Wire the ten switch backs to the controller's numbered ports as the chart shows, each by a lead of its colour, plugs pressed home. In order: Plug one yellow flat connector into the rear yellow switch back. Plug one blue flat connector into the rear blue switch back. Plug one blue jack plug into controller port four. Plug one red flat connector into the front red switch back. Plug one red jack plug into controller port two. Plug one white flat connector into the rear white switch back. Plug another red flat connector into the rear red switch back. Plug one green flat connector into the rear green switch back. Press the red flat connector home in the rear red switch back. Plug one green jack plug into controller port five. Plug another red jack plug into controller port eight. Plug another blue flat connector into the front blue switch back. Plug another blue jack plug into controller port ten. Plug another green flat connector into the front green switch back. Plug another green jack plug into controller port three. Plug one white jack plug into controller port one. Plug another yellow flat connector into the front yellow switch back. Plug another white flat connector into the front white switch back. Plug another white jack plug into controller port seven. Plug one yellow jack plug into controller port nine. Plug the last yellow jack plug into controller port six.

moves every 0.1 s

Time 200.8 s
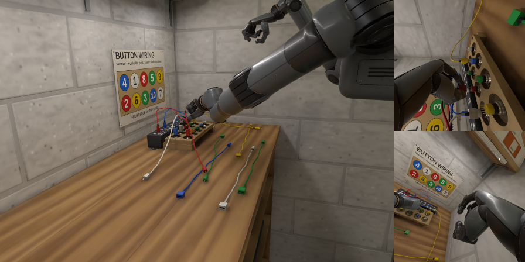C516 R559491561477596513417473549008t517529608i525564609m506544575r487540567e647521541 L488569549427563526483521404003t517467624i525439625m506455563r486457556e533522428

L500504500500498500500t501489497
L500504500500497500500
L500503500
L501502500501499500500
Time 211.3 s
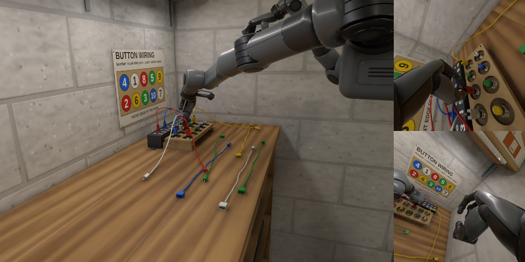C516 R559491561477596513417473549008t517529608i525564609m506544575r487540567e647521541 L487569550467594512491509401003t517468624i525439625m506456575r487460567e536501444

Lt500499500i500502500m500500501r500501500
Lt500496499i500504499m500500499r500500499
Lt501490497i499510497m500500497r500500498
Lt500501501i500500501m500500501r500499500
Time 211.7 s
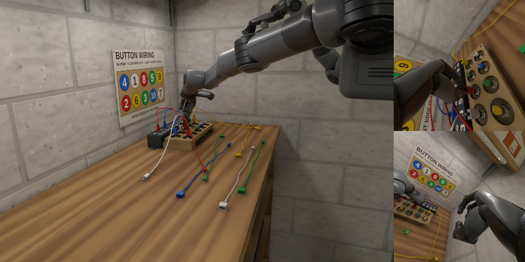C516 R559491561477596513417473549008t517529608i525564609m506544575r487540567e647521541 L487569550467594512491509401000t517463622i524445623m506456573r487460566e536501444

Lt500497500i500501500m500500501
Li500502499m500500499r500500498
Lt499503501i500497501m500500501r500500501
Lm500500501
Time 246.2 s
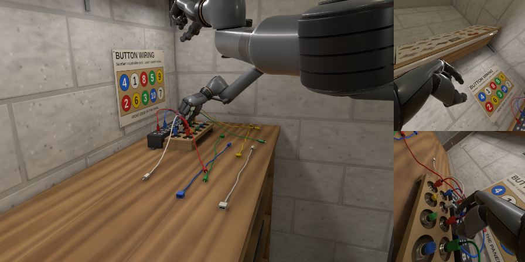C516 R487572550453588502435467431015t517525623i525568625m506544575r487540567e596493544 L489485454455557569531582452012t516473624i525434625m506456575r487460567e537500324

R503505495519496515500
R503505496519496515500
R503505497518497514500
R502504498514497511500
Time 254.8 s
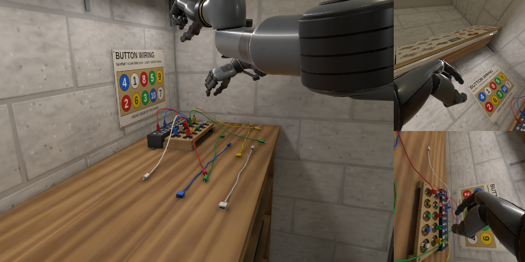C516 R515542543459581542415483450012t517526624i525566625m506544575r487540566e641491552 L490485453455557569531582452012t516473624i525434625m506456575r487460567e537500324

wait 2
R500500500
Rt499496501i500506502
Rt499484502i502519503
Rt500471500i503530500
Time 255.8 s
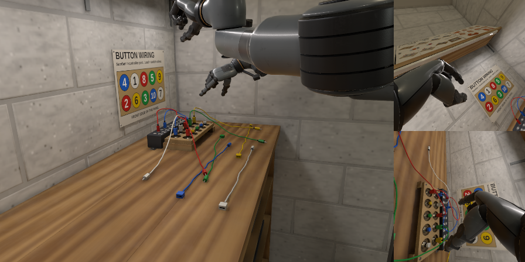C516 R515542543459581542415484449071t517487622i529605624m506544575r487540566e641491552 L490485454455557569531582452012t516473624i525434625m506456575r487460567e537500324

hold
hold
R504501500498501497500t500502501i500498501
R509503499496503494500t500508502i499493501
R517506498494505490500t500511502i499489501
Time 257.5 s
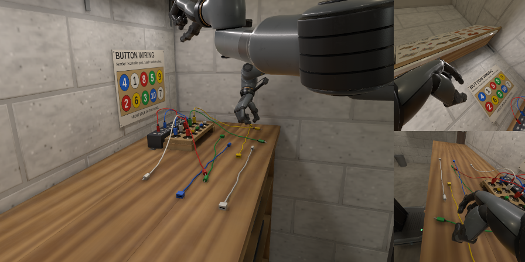C516 R558578540535589470421510440012t517525607i526564608m506544574r487540566e636493552 L489485454455557569531582452012t516473624i525434625m506456575r487460567e537500324

R514527499t500503500
R510519499m500500501r500500501
R506511499t501504499i500495498m500500499r500500499
R502505500t500501500i500499500m500500501r500499500
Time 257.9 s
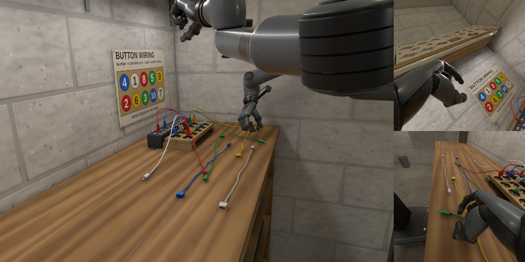C516 R562584539536588469422510439009t517528607i525563608m506544574r487541566e636498551 L490485454455557569531582452012t516473624i525434625m506456575r487460567e537500324

R501502500t500502499i500498499m500501500
Rt499500501i500503501m500500501r500500501
hold
R500500499
R501501496
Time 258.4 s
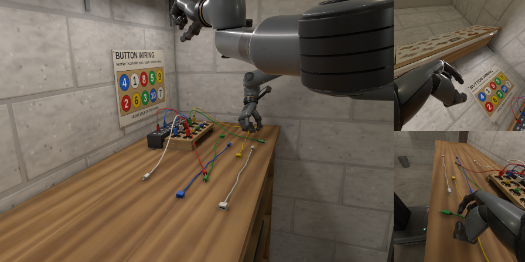C516 R562585539536588469422510439008t517529608i525563609m506544575r487540567e636498551 L490485454455557569531582452012t516473624i525434625m506456575r487460567e537500324

R502503492500501500500
R503506486500503500500
R504509481500504500500
R504510481500504500500
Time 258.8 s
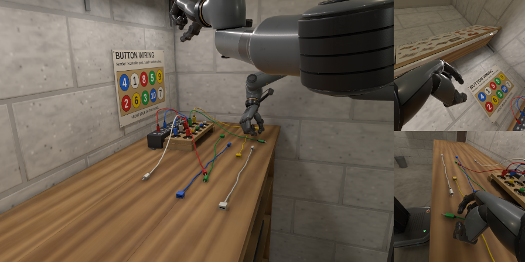C516 R563587535535588468420510441008t517529608i525564609m506544575r487540567e638498551 L490485454455557569531582452012t516473624i525434625m506456575r487460567e537500324

R504511483500504500500
R502511489
R501511494
R500508498
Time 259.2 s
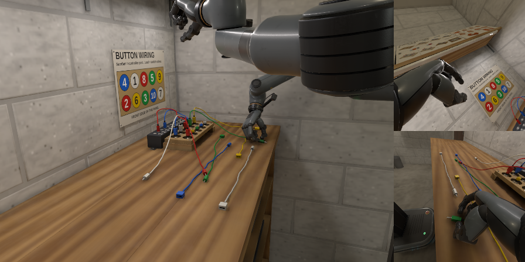C516 R564592528534588467417511444008t517529608i525564609m506544575r487540567e640499551 L490485453455557569531582452012t516473624i525434625m506456575r487460567e537500324

R500505500
hold
R501501500
hold
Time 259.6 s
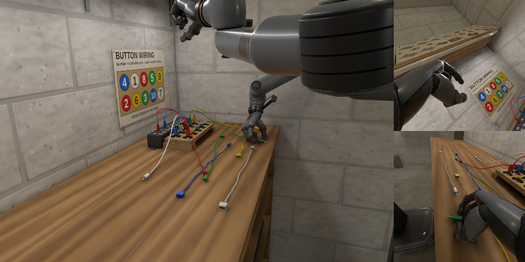C516 R564593528533588467417510445008t517529608i525564609m506544575r487540567e639500550 L490485453455557569531582452012t516473624i525434625m506456575r487460567e537500324

hold
hold
hold
R500501500500496500500t500505500i499495500
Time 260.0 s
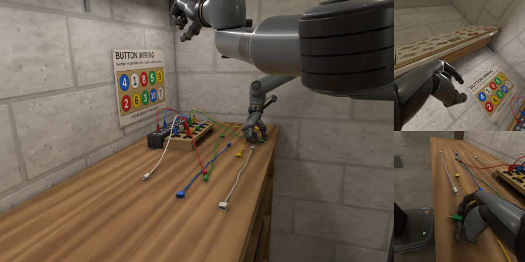C516 R565593528533588467417511444008t517529607i525564609m506544575r487540567e639500550 L490485453455557569531582452012t516473624i525434625m506456575r487460567e537500324

R500501500500493500500
R499502499500494500500i499495500
R499503499i500495500
Rt500499500i500498499
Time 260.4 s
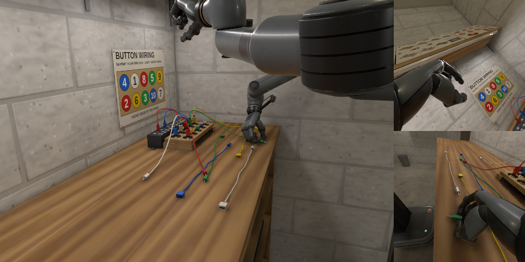C516 R564594528536588470422511439002t518533607i525558609m506544575r487540567e638501550 L490485453455557569531582452012t516473624i525434625m506456575r487460567e537500324

R500503500t500504498i499495497m500500497r500500498
Rt500503499i500496498r500500497
Rm500500497r500500497
Rm500500498
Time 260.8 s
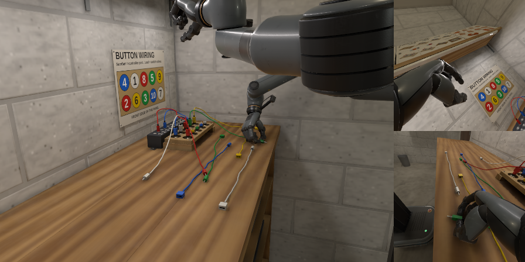C516 R564594528536588470422511439001t518533606i525557608m506544572r487541565e637502550 L490485453455557569531582452012t516473624i525434625m506456575r487460567e537500324

hold
Rr500500499
hold
hold
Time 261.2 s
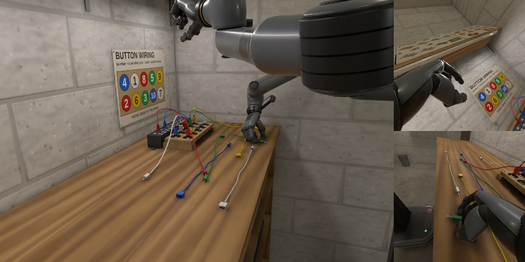C516 R564594528536588470422511438001t518533606i525557608m506544571r487541563e637502550 L490485453455557569531582452012t516473624i525434625m506456575r487460567e537500324

hold
R501499500
R500495500
R498486501
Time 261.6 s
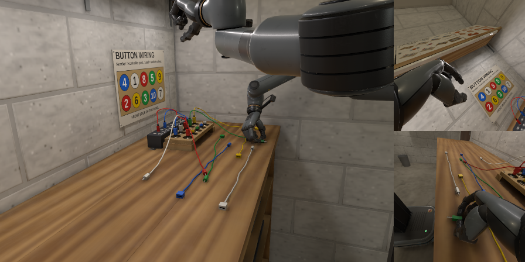C516 R564593528536588470422511438001t517533607i525556608m506544571r487540563e638501550 L490485454455557569531582452012t516473624i525434625m506456575r487460567e537500324

R496476502500501501500t501504499i500496499m500500499r500500499
R491466503502502502500t501505498i500496498m500500497r500501498
R485458504503503502500t501506498i500495497r500500497e503476503
R479451506504504502500t501507498i500494497m500500497r500500497e498473503
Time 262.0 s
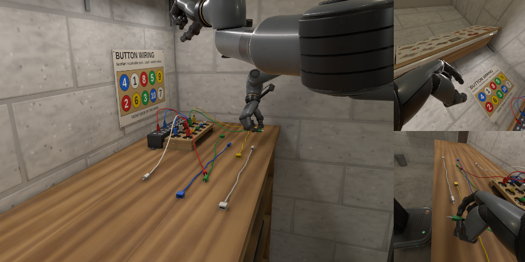C516 R560579530533590471420510441000t517533607i525556609m506544568r487541561e640493552 L490485454455557569531582452012t516473624i525434625m506456575r487460567e537500324

R474448508505505502500m500500497r500501497e498477502
R470449510506505503500t501507497m500500497r500501498e497481502
R468452510507506504500r500501498e494485501
R463461511508509506500t501506497m500501498r500501498
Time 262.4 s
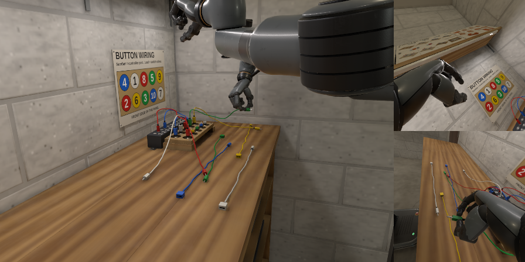C516 R549560534528593476416511447000t517534607i525556609m506544565r487542558e638484552 L490485454455557569531582452012t516473624i525434625m506456575r487460567e537500324

R457472513510511508500
R450483515512513511500i500493496
R446491516515515512500t502508496i499492495
R443496516517517512500t502509496i499491494
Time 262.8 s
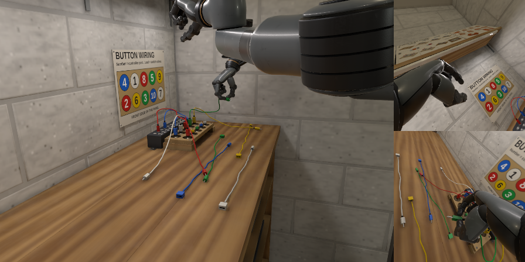C516 R526549541510599491406507468000t517534607i525556609m506545564r486543556e631486553 L490485454455557569531582452012t516473624i525434625m506456575r487460567e537500324

R442498516518517511500t502511495i499489493
R441499515519516511500t502512495i499488493
R441499515519516510500t503513494i499487492
R441500515520517508500
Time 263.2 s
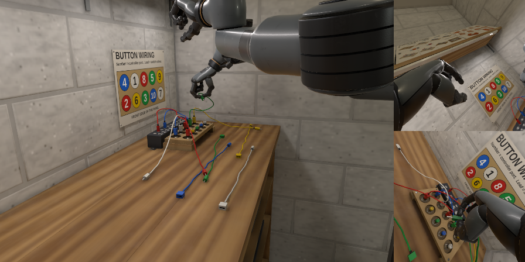C516 R500548549497599516400498492000t516534607i525556609m506545564r486543556e615493551 L490485454455557569531582452012t516473624i525434625m506456575r487460567e537499324

R442502515520517507500t503514493
R445507514518514505500
R452514512515511504500
R461523510511508502500
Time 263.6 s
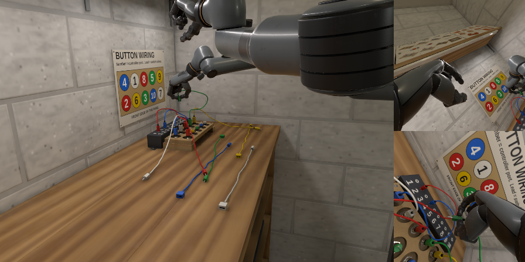C516 R476550556496591541401491511000t516534607i525556609m506545564r486543556e592502540 L489485453455557569531582452012t516473624i525434625m506456575r487460567e537499324

R471530509508504501500
R480535507504502501500
R487536505
R492532503e488510483
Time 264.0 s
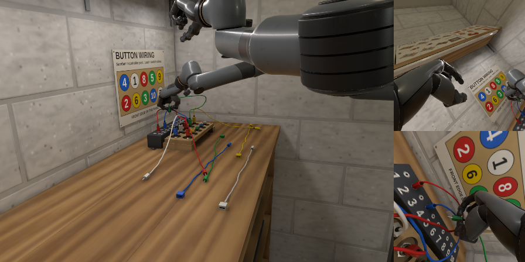C516 R466563559497588547402489515000t516534607i525556609m506545564r486543556e580508529 L489485453455557569531582452012t516473624i525434625m506456575r487460567e537499324

R496525501
R499517501
R501511500t502510495i499490494m500500499
Rt502507497i500493496
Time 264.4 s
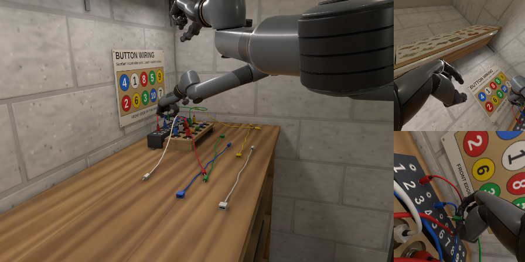C516 R465570559497588547402489515000t516534607i525556609m506545564r486543556e578510525 L490485453455557569531582452012t516473624i525434625m506456575r487460567e537500324

R501502500
hold
hold
R500502498508501502500
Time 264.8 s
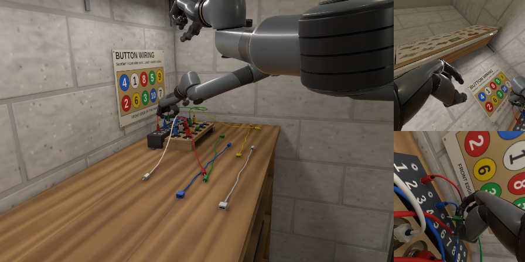C516 R465571559497588547402489514000t516534608i525556609m506545563r486543556e578510525 L490485453455557569531582452012t516473624i525434625m506456575r487460567e537500324

R501503495515501503500
R501504492517501504500
R500504493516502504500t502509496i499491495
R499504496510501502500t502510495i499490494
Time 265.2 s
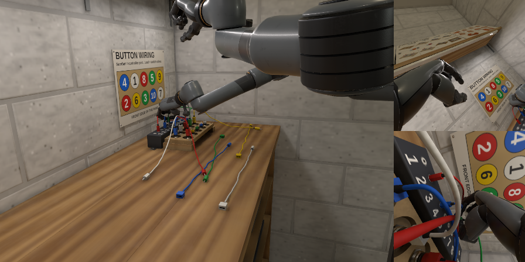C516 R465572558494577563403481513000t516534608i525556609m506545563r486543556e578515523 L490485454455557569531582452012t516473624i525434625m506456575r487460567e537500324

R498503501t503512494i499489493
R498502504501500500500t503513494i499487492
R498502505t502509496i499491495
R499503503t502507497i500493496
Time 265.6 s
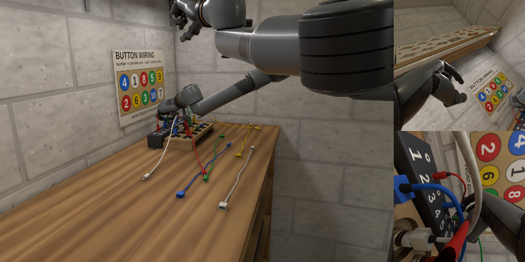C516 R464573558494573568403480513000t516534608i525556609m506545563r486543556e577515520 L490485453455557569531582452012t516473624i525434625m506456575r487460567e537500324

R500504501
R501504498
R502504496t502508496i499492495
R502503495t502510496i499490494
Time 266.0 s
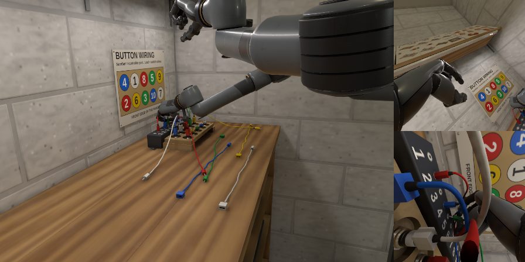C516 R465574558494573568403480513000t516534607i525556609m506545563r486543556e577516520 L490485453455557569531582452012t516473624i525434625m506456575r487460567e537500324

R501501495t502508497i499492495
R501500494499500500500
R501501493498500500500t503509497i499491495
R500501492493499500500t503510496i499490494
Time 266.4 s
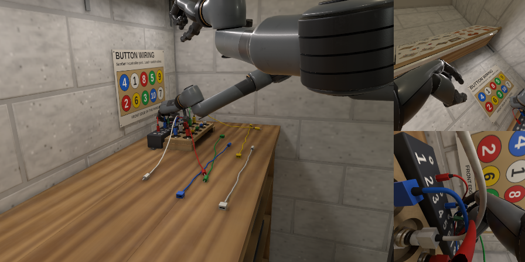C516 R465574557494573568403479513000t515535607i525556610m506545563r486543556e578516521 L490485454455557569531582452012t516473624i525434625m506456575r487460567e537500324

R499501491488499499500t504512495i499488493
R500501492484500499500t505513493i499486491
R500502493482500500500t506515492i499485490
R500502494488499500500t506515492
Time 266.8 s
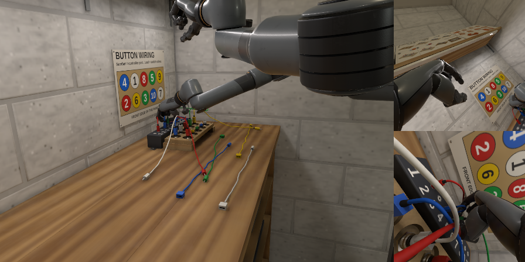C516 R465574555494586551403483517000t513535608i525556610m506545563r486543556e579515523 L490485454455557569531582452012t516473624i525434625m506456575r487460567e537500324

R500501494
Ri499484490
hold
hold
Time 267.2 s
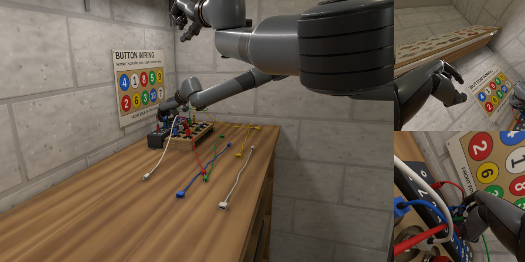C516 R465574554494587548403483517000t512536608i525556610m506545563r486543556e579514524 L489485454455557569531582452012t516473624i525434625m506456575r487460567e537500324

hold
hold
hold
R501502496504500501500
R501503496509500503500
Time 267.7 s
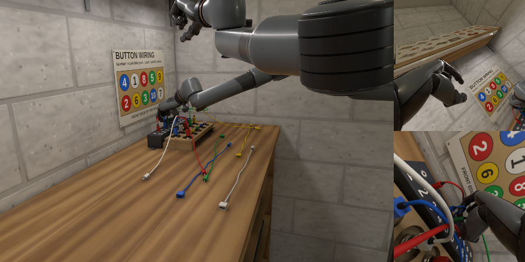C516 R465574554493587549403483517000t512536608i525556611m506545563r486543556e579515524 L490485454455557569531582452012t516473624i525434625m506456575r487460567e537500324

R501505496510500504500
R501507497507500503500
R501508498
R500508499501499500500
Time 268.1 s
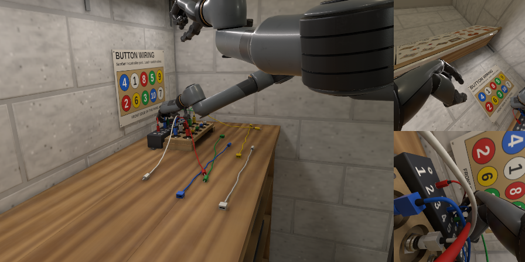C516 R465575554489580559404476515000t512536608i525556610m506545563r486543556e580517522 L490485453455557569531582452012t516473624i525434625m506456575r487460567e537500324

R501507500 L499500501
hold
R501507500
hold
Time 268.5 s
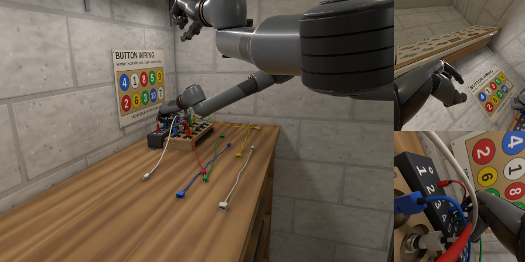C516 R465575554489579560404476514000t512536608i525556610m506545563r486543556e580517522 L490484453455557569531582452012t516473624i525434625m506456575r487460567e537500324

hold
R502509499
R502510499500500500500
R502512498
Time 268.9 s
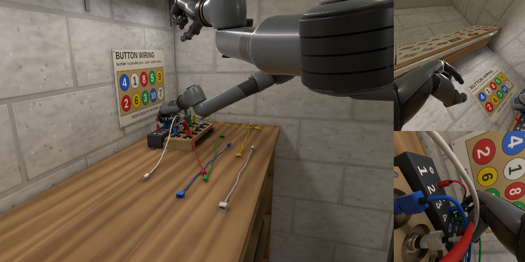C516 R465575554488579560404475514000t512536607i525556610m506545563r486543556e580518522 L490484453455557569531582452012t516473624i525434625m506456575r487460567e537500324

R502513499
R501513499499500500500
R501512499
R501512499
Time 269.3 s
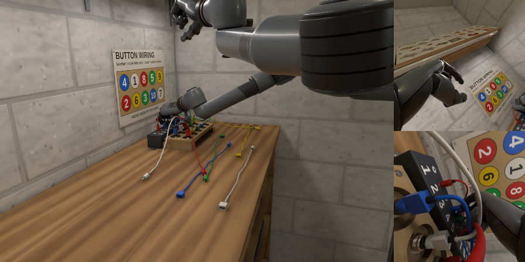C516 R465577553487579560404474514000t512536607i525556610m506545563r486543556e580519521 L490484453455557569531582452012t516473624i525434625m506456575r487460567e537500324

R501512499
R502512499
hold
R502509500 L498501501
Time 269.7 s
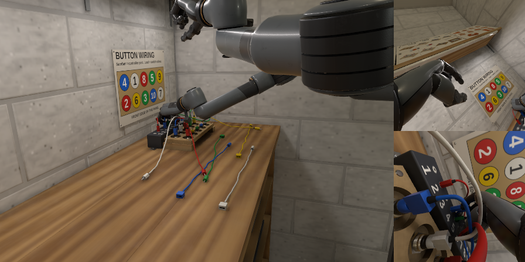C516 R465577553487579560404474514000t511536607i525556610m506545563r486543556e580519521 L490484453455557569531582452012t516473624i525434625m506456575r487460567e537500324

R502505500e500497503
R501502500
R501499500499500498500
hold
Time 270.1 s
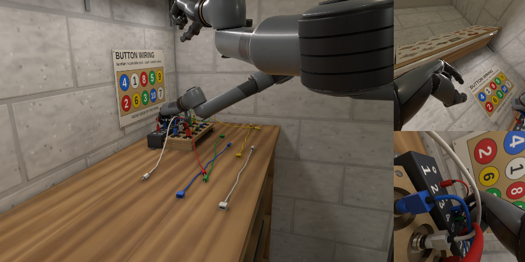C516 R465577553488580559404476514000t512536607i525556611m506545563r486543556e580517523 L490485454455557569531582452012t516473624i525434625m506456575r487460567e537500324

R501499499
hold
hold
R501499500500500500500
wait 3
R501499500500500500500
hold
hold
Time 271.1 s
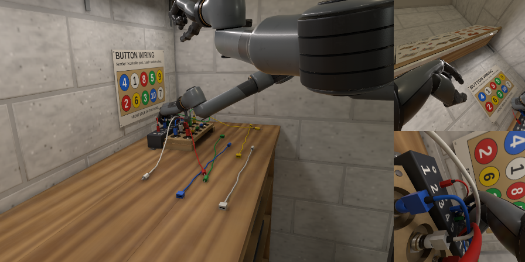C516 R465577553489579560404476514000t512536608i525556611m506545563r486543556e580517523 L489485454455557569531582452012t516473624i525434625m506456575r487460567e537499324

hold
Rt507514493i499485490m500500501
Rt505505501i500494499m500499504r500499503
Rt503489507i501513506m500500507r500497506
Rt500473510i503528509m500499510r500499506
Rt503471508i503531507r500499506
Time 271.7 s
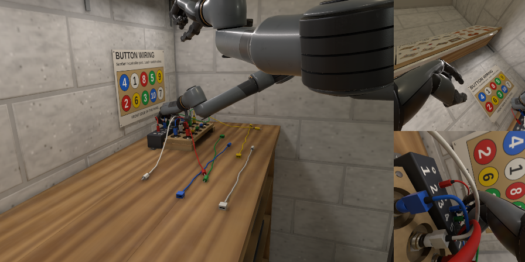C516 R465576553488579560404476514022t513521616i526575619m506543571r487541562e580517523 L490484453455557569531582452012t516473624i525434625m506456575r487460567e537499324

Rt503477504i502526503m500500506r500500506
Rt505482502i501508501m500501505
Rt506484502i500500501r500500502
Rt507484501i499496500
